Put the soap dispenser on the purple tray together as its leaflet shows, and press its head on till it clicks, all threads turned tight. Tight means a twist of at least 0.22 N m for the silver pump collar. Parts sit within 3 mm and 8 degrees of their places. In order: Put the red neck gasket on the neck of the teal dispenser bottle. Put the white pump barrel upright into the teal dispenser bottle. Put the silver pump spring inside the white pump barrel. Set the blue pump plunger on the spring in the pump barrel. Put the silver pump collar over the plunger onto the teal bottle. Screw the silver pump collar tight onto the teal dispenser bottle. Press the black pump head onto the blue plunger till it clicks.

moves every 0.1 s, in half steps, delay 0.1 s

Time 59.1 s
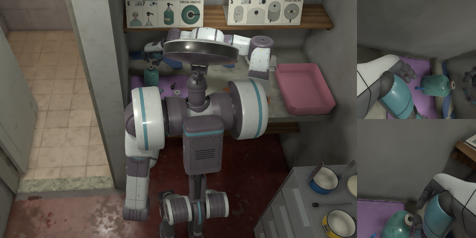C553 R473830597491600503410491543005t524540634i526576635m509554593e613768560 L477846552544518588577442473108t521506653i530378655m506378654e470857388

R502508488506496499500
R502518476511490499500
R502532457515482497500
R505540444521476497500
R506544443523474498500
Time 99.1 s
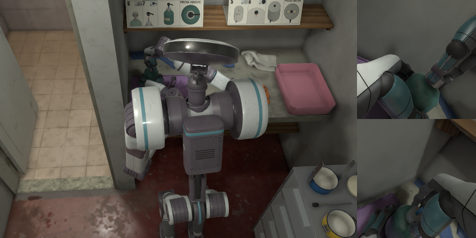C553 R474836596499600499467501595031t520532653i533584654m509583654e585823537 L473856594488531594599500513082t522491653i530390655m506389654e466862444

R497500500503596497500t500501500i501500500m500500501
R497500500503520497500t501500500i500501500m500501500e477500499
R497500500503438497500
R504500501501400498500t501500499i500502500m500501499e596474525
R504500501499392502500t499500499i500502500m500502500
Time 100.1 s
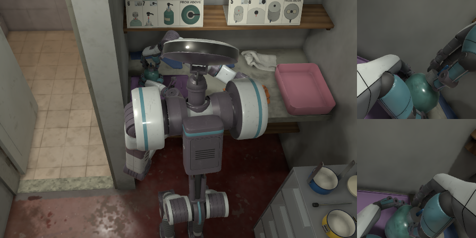C553 R473836596501600501406501534036t521529653i534585654m509586654e597814543 L473856594488531594599500513082t521491653i530390655m506389654e466862444

R499498502497516503500t501514498i499495499m500494499
R498500499499570502500i499495499
R500500497500590500500t501513497i499494499
R498500499500596500500m500496499
R496500502502600501500
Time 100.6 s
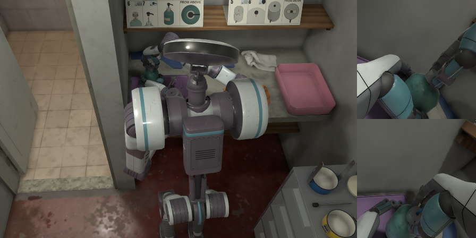C553 R474836596500600499423500564031t521532653i533584654m509583654e597816542 L473856594488531594599500513082t522491653i530390655m506389654e466862444

R496500502503606500500t501511498
R497500500503610497500t501505499i500498499m500498499e403526482
R496500499503608497500t501500500i500501500m500501500
R496500499503546497500t501500500
R498500499503458497500t501500500i500502500m500501500e539488512
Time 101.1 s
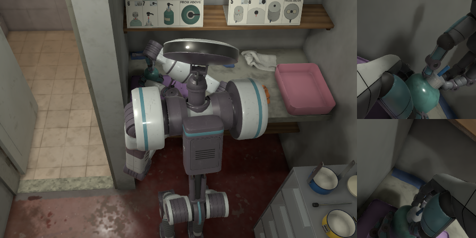C553 R473837596498600499505501600034t521530653i534584654m509584654e576825536 L473856594488531594599500513082t522491653i530390655m506389654e466862445

R504500501501406498500i500502500m500501500
R506500502500392500500t499500500i500502500
R502498501499394502500i500501500m500501500e580460525
R499498502497402503500m500501500
R499498502497406503500t500501500i500498501m500498501
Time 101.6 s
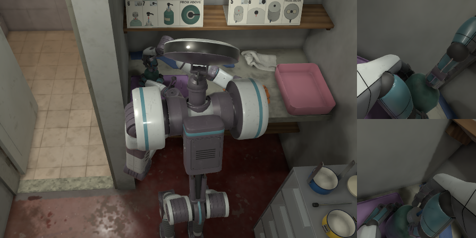C553 R473837596501600501428500570037t521529653i534587654m509586654e593818541 L474856594488531594599500513082t521492653i530391655m506389654e466862444

R502500501496408502500t500503499i500501500m500500501
R500498503497422503500t500507499i500499500m500498500
R499498502497484503500t501512498i500497499m500497498e493508496
R498500499499552502500t501514497i499495499m500495498
R498502496500586500500
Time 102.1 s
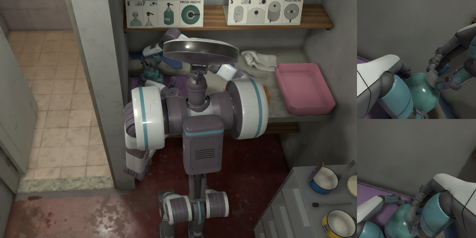C553 R473837597500600500404500529032t521532653i534585654m509584654e598811545 L473856594488531594599500513082t522492653i530390655m506389654e466862445

R498500499500594500500t502513497i499495499m499495499
R497500500502598501500
R494500501503604500500
R496500499501608498500t501508498i500497499m500497499
R496500499501610498500t500501500i500499500m501500500
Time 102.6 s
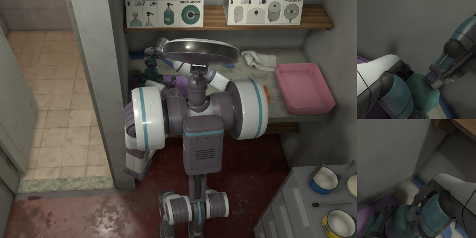C553 R474837596499600499473501596031t521532653i533584654m508583654e584824537 L473856594488531594599500513082t522491653i530390655m506389654e466862445

R497500500503576497500t501500500i500501500m501501500
R497498500503494497500t501500500m500501500e505492507
R499500502503424497500i500502500m500501500e577478523
R506500502501396498500t501500500i500502500m500501500
R504500501499392502500i500501500 Lt502484500i499510500
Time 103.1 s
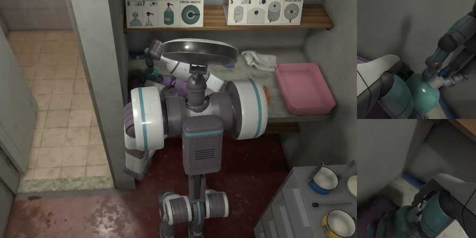C553 R473837596501600500468500595035t522530653i533586654m509585654e582824537 L473856594488531594599500513082t521491653i530390655m506389654e466862444

R499498502497396503500t499501499
R499498502497400503500t499500500m500499500
R500498503497404503500m500501500
R500498503497408503500t500504500m500499500
R500498503497436503500t500510498i500497499m500497499
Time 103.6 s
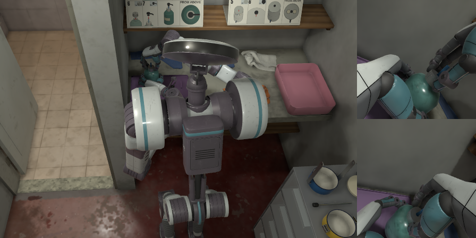C553 R473837596501600501404501529037t522529653i533587654m509586654e597813544 L473856594488531594599500513082t522492653i529391655m506389654e466862444

R499498502497474503500t501514497i500495499m500494498
R498500499
Rt500512498i499495500m500495499
Rt500513498
R498500499498526499500t501520495i499491498m499491497
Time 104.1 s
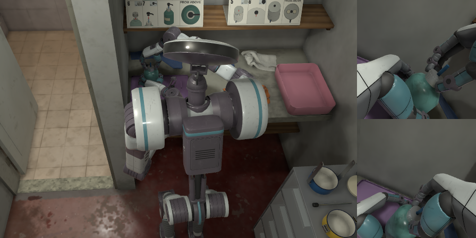C553 R473837596499600500401499510031t522532653i533585654m509584654e597810546 L473856594488531594599500513082t523492654i529390655m506389654e466862444

R498500499500562497500t501523493i499490497m499490496
R498502499501584498500t502525493i499488497m499487496
R498500499502592501500t503525493 Lt499484500m500506500
R499500502502584501500
R499498502503550500500t505525493
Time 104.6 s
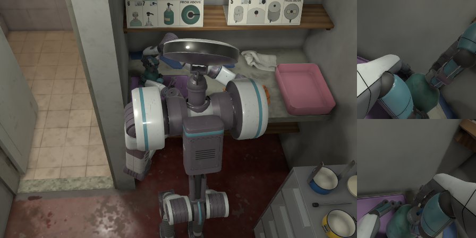C553 R473837596499600499430500572029t518533653i534582654m509583654e595818541 L473856594488531594599500513082t522491654i529390655m506389654e465862444

hold
Rt509525493i498491498
hold
R499500502500510500500
R499500502500534500500
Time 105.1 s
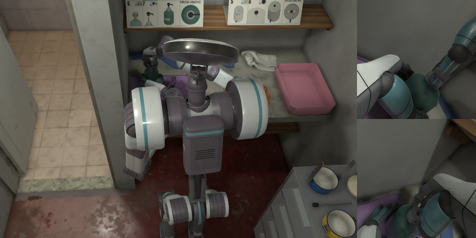C553 R473837596500600500436500577029t517533653i534582654m509583654e594819540 L473855594488531594599500512082t522491654i530390655m506389654e465862444

R500500500500548500500t510526493
R498500499501534498500
hold
Rt512525493i497490497
hold
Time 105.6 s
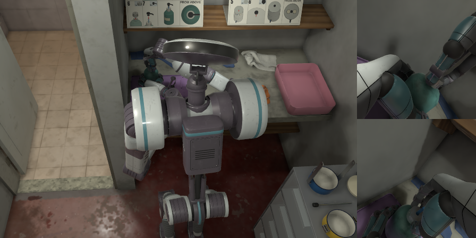C553 R473837596500600500455500590028t517534653i534582654m508582654e589821538 L473856594489531595599500512081t522491654i530390655m506389654e465862444

R499498502t509517496i498493498m500492497
Rt502504500i500498500m500498500
R499496502t500499500i501500500m500501500 Lt500490500i500507500m500504500
Ri500501500 Lt500498500i500502500m500501500
R500496500i500501500m500501500 Lt500501500i500499500m500499500
R500496500t501501500i500502500m500502500 L501498498
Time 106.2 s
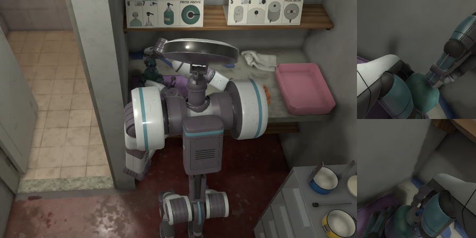C553 R473837596500600500456500590033t516530653i535583654m508583654e589821539 L473856594488531594599500512082t522491654i530390655m506388655e465862444

R499496502t501498500i500504500m500504500 Li500499500m500499500
Rt503496500i500505500m500505500 L500500497t500501500i500499500m500499500
Rt505496499i499503500 Lt500504500i500497500m500496500
Rt505498499 Lt500510500i500491500m500493500
Rt503500500i499501500 Lt500512500i500491500m500493500
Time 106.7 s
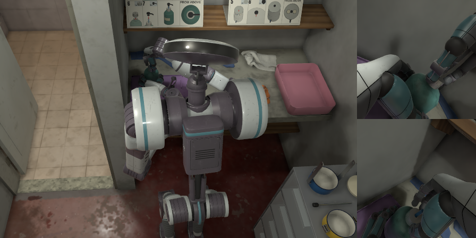C553 R473836596500600500456500590042t519526653i534588654m509588654e588821539 L473856594488531594599500513088t521494654i530387655m506386655e466862444

Rt501501501 L500500500t500508500
R501494498t500501501 L500498497i500499500
R501480498 L503496487i500501500e494500492
R500460500t500502500i500498500m501498500 L505490473e493500481
R498438499t500506500i500496500m501495500 L506484453e494502464
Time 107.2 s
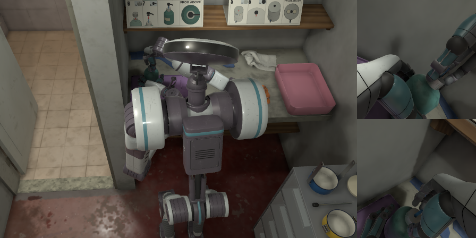C553 R473834596500600500456500590042t522526653i533589654m509589654e588820539 L474855593488531594599500513107t521505654i530378655m506379655e465863443

R505430497500494500500i500496500 L507480438e495504449
R525450492500480500500t500501500i500501500m499500500 L509476427e495504441
R545478490500468503500t500507498i500497499m499497499 L512474424e494502438
R554494488500464503500t500501500i500498500m500499500 L512476429e495500444
R557504491500462503500t500504499i500498500m500498500 L510480441e497498453
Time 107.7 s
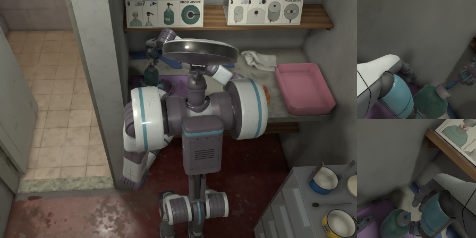C553 R478821595499600501445499583033t522532653i533586654m509585654e594815543 L475849576488531594599500513106t521505654i530379655m506379655e463863429

R556518489499462502500t501511497i500495499m500495498 L505488460
R554536488499462502500t500498500i500500501m500501500 L502494478
R551562488500464503500i500500501m500502501 L502498491
R551586488500464503500e576514462
R550598490499466502500 L500500500
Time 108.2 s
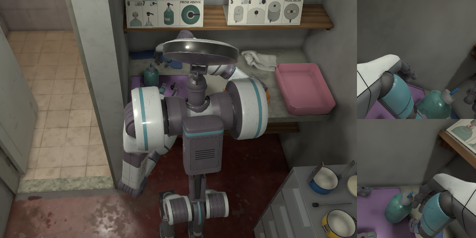C553 R494830591497600502417497556029t522534652i533584655m509583654e619817535 L477846566488531594599500513106t521505654i530379655m506379655e463863421

R547598490499468502500
R542594491500470503500
R536582491502474501500
R526558493500482500500
R517534496500490500500
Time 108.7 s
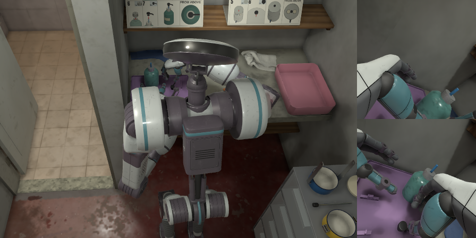C553 R504853589496600502406495533031t522532653i533583655m509584655e629820527 L477846566488531594599500513106t521505654i530379655m506379655e463863421

R506514499
R500504500
hold
hold
R499510494
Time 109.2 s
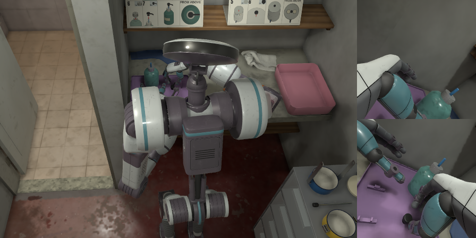C553 R506857588496600502404495529031t522532653i533583655m509584655e631821525 L477846566488531594599500513106t521505654i530379655m506379655e463863421

R499518492
R499524492
R501524493t500501501i500497500m500498500
R501524496t500504501i500494500m500495500
R500518500i500494500m500495500
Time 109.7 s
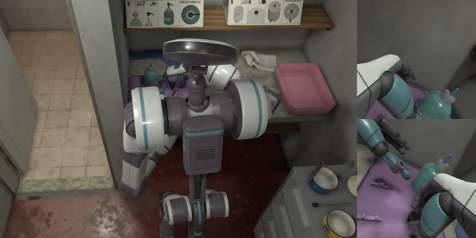C553 R506863586496600502404495529027t522533653i533581655m509582655e631823523 L477846566488531594599500513106t521505654i530379655m506379655e463863421

R500510500t500506500i500494500m500495500
Rt500506500i500494500m500495500
Rt500506500i500494500m500495500
Rt500500499i500499500m500495500
R500498500t500509497i499494498m500497498
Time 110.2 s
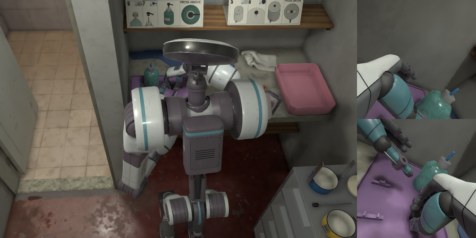C553 R506864586495600502404495529017t521538654i534575656m509575655e631823523 L477846566488531594599500513106t521505654i530379655m506379655e463863421

R497486500t502523493i498488496m500492496
R493468502500502500500t503528491i498486495m499490495
R482444506500504500500
R472424508500504500500m499489495
R465412510500504500500
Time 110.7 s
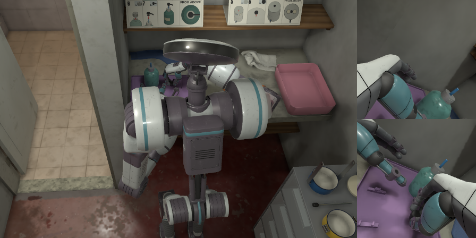C553 R504855587495600502405495530013t521540653i534574655m508574654e630822525 L477846566488531594599500513106t521505654i530379655m506379655e463863421

R463408513498506499500i497486495
R459408512
R453410513500504500500
R443418515500508500500e444468545
R434430520500510500500e434470544
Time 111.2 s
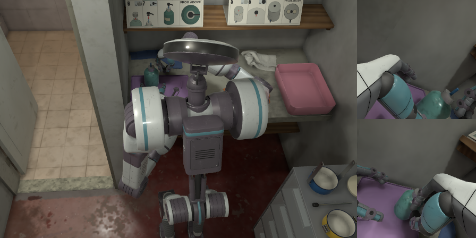C553 R492831590496600502406496535013t521540653i534574655m508574654e619815537 L477846566488531594599500513106t521505654i530379655m506379655e463863421

R427448522500510500500e427476538
R427468522500510500500
R443480518502508501500t504528490i497484494m500489495
R463492510t503526490
R483498504502502501500t504530489i496483494m499488495
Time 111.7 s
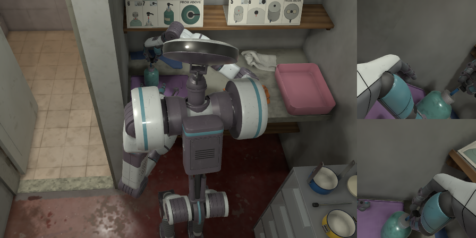C553 R475820596496600501410496543013t521540653i535574655m509574654e600809546 L477846566488531594599500513106t521505654i530379655m506379655e463863421

Rt503525492i496486495m499490496
hold
Ri497485494
hold
R501506498
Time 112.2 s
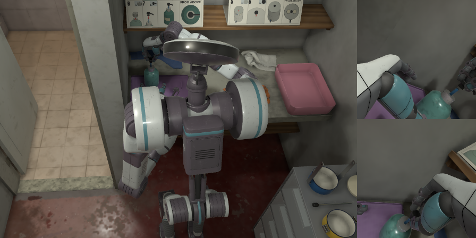C553 R473820596496600502410495543013t521541653i534574655m508574654e598809547 L477846566488531594599500513106t521505654i530379655m506379655e463863421

R501510496
hold
R501502498
hold
hold
R500502500
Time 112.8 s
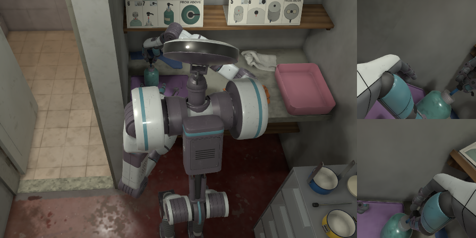C553 R474821596495600502410495543013t521541653i534574655m508574654e599809546 L477846566488531594599500513106t521505654i530379655m506379655e463863421

R500504500501500498500
R500508500
R498512499
R500516500
R500522500t504528490i497483494m500489495
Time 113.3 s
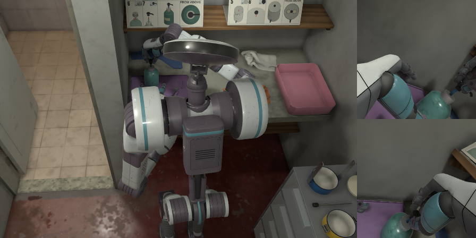C553 R474823595496600503410495543013t521541653i534574655m508574654e599810546 L477846566488531594599500513106t521505654i530379655m506379655e463863421

R502528501t504531488i497481493m500487494
R502530501t505534486i497480492m500486494
R500528503t504535486i497481493m499486494
hold
R500526503t504534486
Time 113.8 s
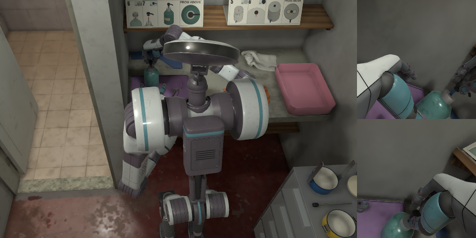C553 R473824595495600503410494543012t521541653i535574655m508573653e599811545 L477846565488530594599500513106t521505654i530379655m506379655e463863421

hold
Rt505539483i495479492m500483492
R500530503t506544479i494476490m500480490
R500536503t506545478
R502540504i494475489
R502536504t506545477
